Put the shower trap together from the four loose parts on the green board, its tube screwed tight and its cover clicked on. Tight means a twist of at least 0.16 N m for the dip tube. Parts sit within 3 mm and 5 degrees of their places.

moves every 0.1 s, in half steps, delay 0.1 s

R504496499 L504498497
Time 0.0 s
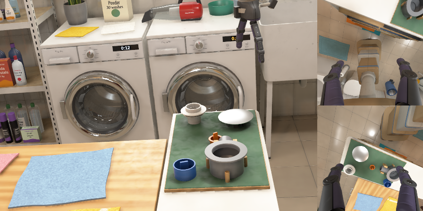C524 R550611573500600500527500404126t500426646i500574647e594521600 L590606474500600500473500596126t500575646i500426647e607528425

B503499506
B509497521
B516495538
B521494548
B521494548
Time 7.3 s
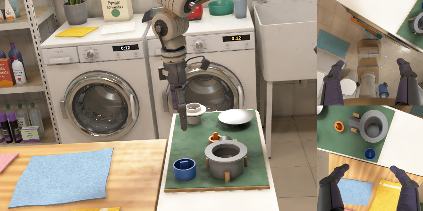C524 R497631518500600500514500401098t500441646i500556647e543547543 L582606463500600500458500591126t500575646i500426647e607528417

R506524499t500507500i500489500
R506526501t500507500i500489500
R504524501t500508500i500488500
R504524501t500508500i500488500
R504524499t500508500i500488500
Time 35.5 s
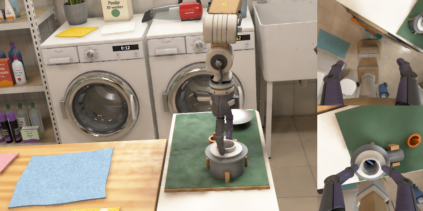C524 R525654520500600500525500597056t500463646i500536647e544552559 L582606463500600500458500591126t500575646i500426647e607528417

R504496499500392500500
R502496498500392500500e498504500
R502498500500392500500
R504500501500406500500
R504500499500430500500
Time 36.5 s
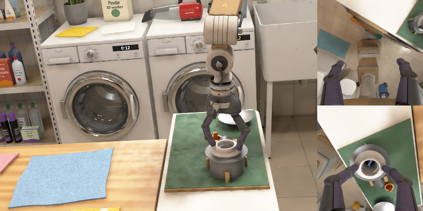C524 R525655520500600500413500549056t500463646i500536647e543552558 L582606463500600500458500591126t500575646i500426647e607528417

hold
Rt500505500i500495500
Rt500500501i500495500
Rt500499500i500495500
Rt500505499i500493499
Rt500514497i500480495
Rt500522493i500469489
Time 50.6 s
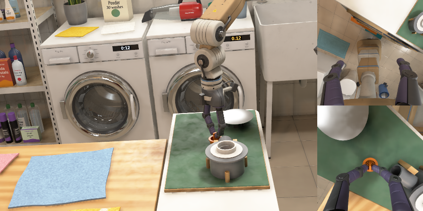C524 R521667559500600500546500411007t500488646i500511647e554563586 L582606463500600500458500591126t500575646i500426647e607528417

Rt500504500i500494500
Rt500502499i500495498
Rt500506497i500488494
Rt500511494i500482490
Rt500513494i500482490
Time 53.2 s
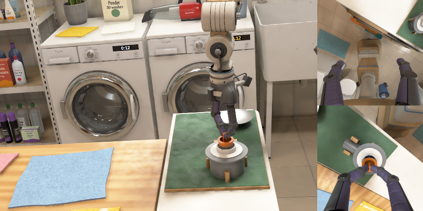C524 R525647519500600500546500411000t500491645i500506646e544554563 L582606463500600500458500591126t500575646i500426647e607528417

hold
R504498499
R504502501
R504504501
R504506501
R504506499
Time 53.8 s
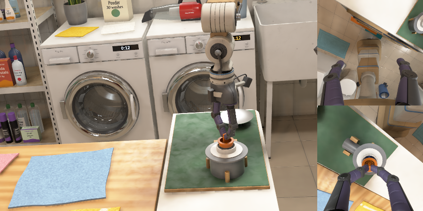C524 R525648519500600500546500411000t500491645i500506646e544555563 L582606463500600500458500591126t500575646i500426647e607528417

R504508499
R502508500
R502508500
R504506499
R504506499
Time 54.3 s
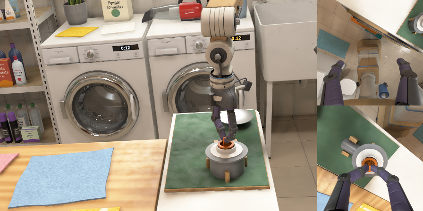C524 R525650519500600500546500411000t500491645i500506646e544556563 L582606463500600500458500591126t500575646i500426647e607528417

R504508499
R504508499
R504508499
R504506499
R502504500
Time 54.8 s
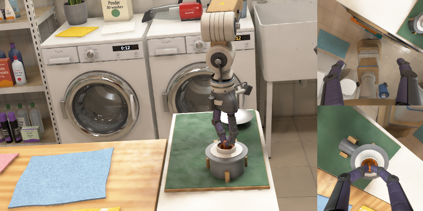C524 R525653519500600500546500411000t500491645i500506646e544558562 L582606463500600500458500591126t500575646i500426647e607528417

R502502500
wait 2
Rt500507497i500491496
Rt500499500i500499500
Rt500498500i500502500
Rt500496500i500503500
hold
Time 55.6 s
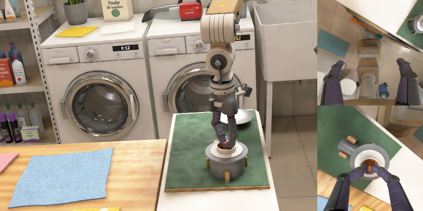C524 R525654519500600500546500411003t500489646i500508647e544559562 L582606463500600500458500591126t500575646i500426647e607528417

hold
Rt500501500i500503500
Rt500501500
hold
Rt500499500
Ri500501500
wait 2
R504490499
R504482499t500493500i500507500
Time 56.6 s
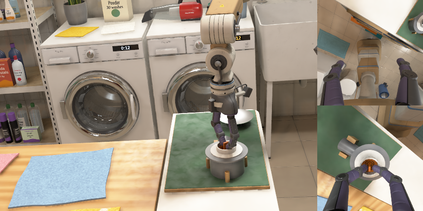C524 R525654519500600500546500411010t500486646i500513646e544559562 L582606463500600500458500591126t500575646i500426647e607528417

R505472505t500482500i500519500
R507466515t500471500i500530500
R510470535t500465500i500537500
R515476550t500461500i500539500
R518486566t500471500i500530500
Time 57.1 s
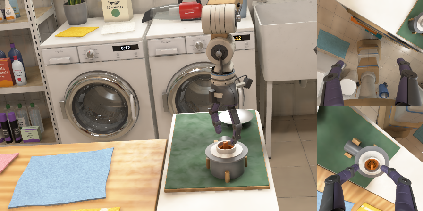C524 R526649523500600500546500411064t500458646i500539647e545556567 L582606463500600500458500591126t500575646i500426647e607528417

R520494576t500485500
R519500582t500495499i500507499e531496568
R521502580
R521506580
R521512580
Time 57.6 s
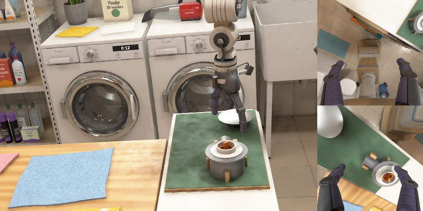C524 R530648542500600500546500411122t500430646i500569647e553554585 L582606463500600500458500591126t500575646i500426647e607528417

R520518578
R520520578
R520520578
R518520576
R520520578
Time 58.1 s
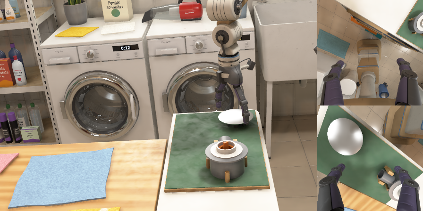C524 R534653563500600499546500411122t500430646i500569647e564558600 L582606463500600500458500591126t500575646i500426647e607528417

R520520578
R520520574
R515520562
R512518545
R509516529
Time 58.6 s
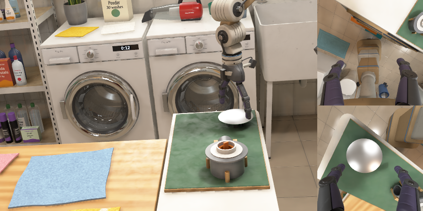C524 R539660584500600500546500411122t500430646i500569647e576560609 L583606463500600500458500591126t500575646i500426647e607528417

R507510515
R503506506
hold
hold
R504496499
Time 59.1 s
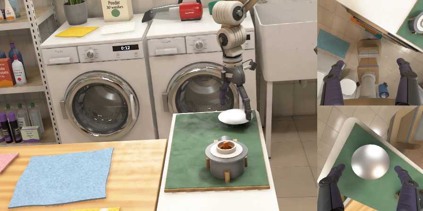C524 R539662586500600500546500411122t500430646i500569647e577560609 L582606463500600500458500591126t500575646i500426647e607528417

hold
hold
R504502497
R504508497
R504516499
R502520500
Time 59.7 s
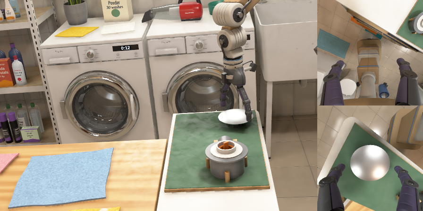C524 R540665586500600500546500411122t500430646i500569647e576561609 L582606463500600500458500591126t500575646i500426647e607528417

R502518500
R504512497
hold
hold
R502496500
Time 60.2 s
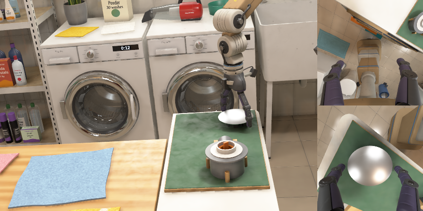C524 R540668586500600500546500411122t500430646i500569647e574562608 L582606463500600500458500591126t500575646i500426647e607528417

Rt500507501i500495500
Rt500507500
Rt500506500
Ri500496500
Rt500501500i500496500
Rt500501500i500496500
Rt500503500i500501500
Rt500500501i500499500
Rt500505501i500490501
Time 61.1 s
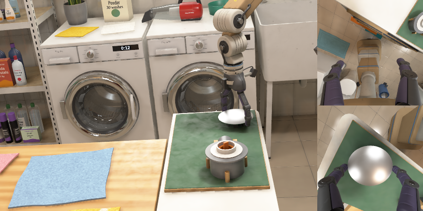C524 R540668586500600500546500411108t500438646i500562647e575562608 L582606463500600500458500591126t500575646i500426647e607528417

Rt500510502i500480502
Rt500515502i500477502
hold
Rt500516501i500479501
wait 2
R501490496i500478501
R500482488
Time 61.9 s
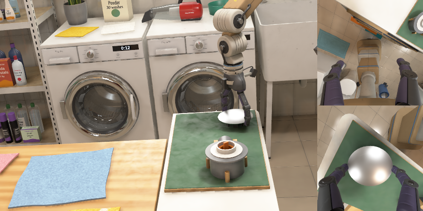C524 R540668586500600500546500411103t500439646i500559647e575562608 L582606463500600500458500591126t500575646i500426647e607528417

R499472474
R496464456
R491458439
R486454423
R484452413
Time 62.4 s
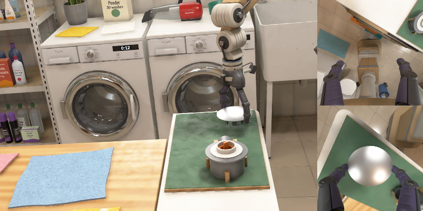C524 R538662578500600500546500411103t500439646i500559647e572560606 L583606463500600500458500591126t500575646i500426647e607528417

R486454411
R485456409
R485456409
R486458411e448480440
R483460409
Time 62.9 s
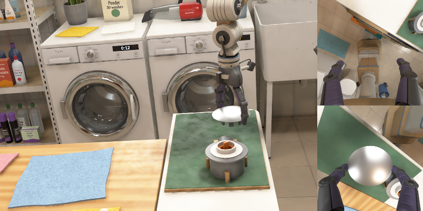C524 R533651556500600500546500411103t500439646i500559647e560558595 L582606463500600500458500591126t500575646i500426647e607528417

R483466409e453476423
R485472407e456472416
R485480409
R486490413
R489500429
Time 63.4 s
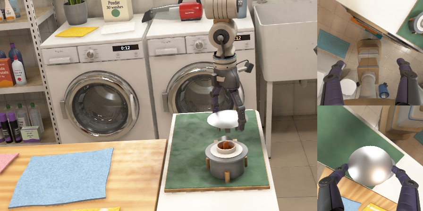C524 R528643532500600500546500411103t500439646i500559647e548551576 L582606463500600500458500591126t500575646i500426647e607528417

R492506445
R496512468
R499514486
R501510496
R504504497
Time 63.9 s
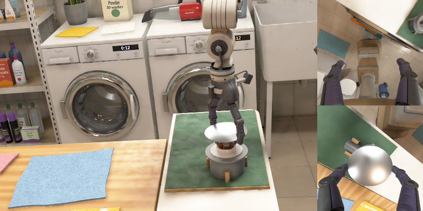C524 R525646520500600500546500411103t500439646i500559647e544554564 L582606463500600500458500591126t500575646i500426647e607528417

R504502499
hold
hold
hold
hold
R504498499500500502500
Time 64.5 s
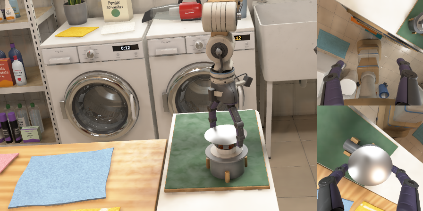C524 R525647520500600500546500411103t500439646i500559647e544554564 L582606463500600500458500591126t500575646i500426647e607528417

hold
R502498500
R502500500502500500500
R502504500
R504504499
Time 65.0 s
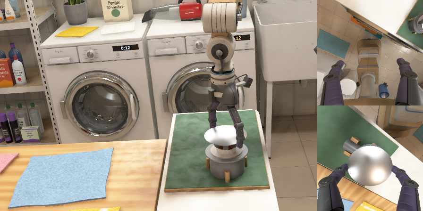C524 R525648520500600501546501411103t500439646i500559647e544554563 L582606463500600500458500591126t500575646i500426647e607528417

R504506499
R504506499500500502500
R502506498
R504508497
R504508499
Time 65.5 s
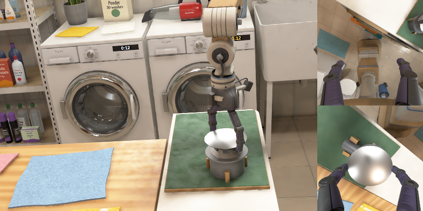C524 R525650520499600501546501411103t500439646i500559647e544556563 L582606463500600500458500591126t500575646i500426647e607528417

R504506499
R502506500
hold
hold
R502496500
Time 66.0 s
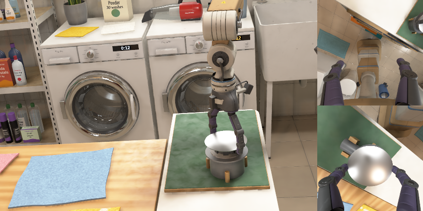C524 R525652520499600501546501411103t500439646i500559647e544557562 L583606463500600500458500591126t500575646i500426647e607528417

hold
hold
R504498499
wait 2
Rt500508501i500488501
Rt500501500i500499500
Rt500498500i500502500
Rt500496500i500503500
Rt500493500i500507500
Rt500494500i500507500
Ri500504500
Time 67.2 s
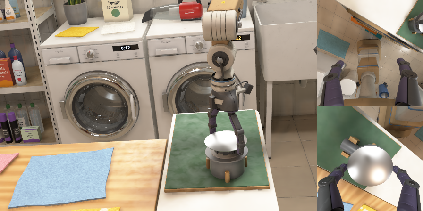C524 R525652520499600501546501411112t500434646i500564646e544557562 L582606463500600500458500591126t500575646i500426647e607528417

hold
Rt500501500
Rt500501500
R504492499
R504484499
R504472499
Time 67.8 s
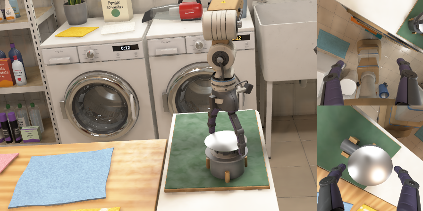C524 R525652520499600501546501411120t500432646i500568646e544557562 L582606463500600500458500591126t500575646i500426647e607528417

R502454500
R504440499498500498500e503458508
R504430499e505446507
R504428499e506446499
R504432499e508450497
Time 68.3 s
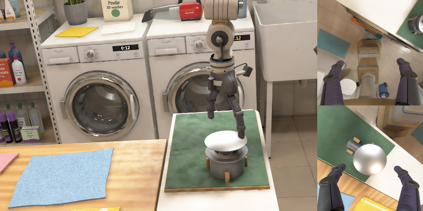C524 R525638520499600500546500411120t500432646i500568646e545548565 L582606463500600500458500591126t500575646i500426647e607528417

R504446499e508458497
R504462499
R502474500
hold
hold
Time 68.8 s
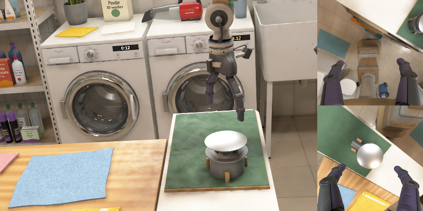C524 R525628520500600500546500411120t500432646i500568646e547539565 L582606463500600500458500591126t500575646i500426647e607528417

hold
hold
hold
hold
hold
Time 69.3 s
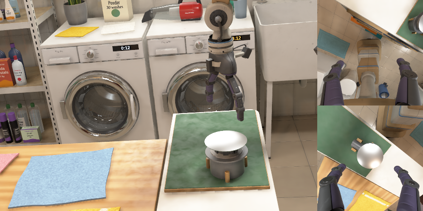C524 R525628520500600500546500411120t500432646i500568646e547539565 L582606463500600500458500591126t500575646i500426647e607528417

hold
hold
